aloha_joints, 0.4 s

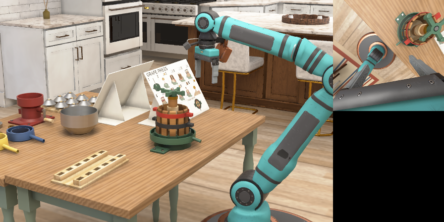R joints 4 -37 113 0 103 124, 265 -17 333, 0 -1 -100, 78 -63 0, 110. Camera -358 1987 798, 35 -89 -28, -93 -37 0
[0.077, -0.639, 1.974, -0.005, 1.804, 2.172, 1.00]

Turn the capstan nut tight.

done
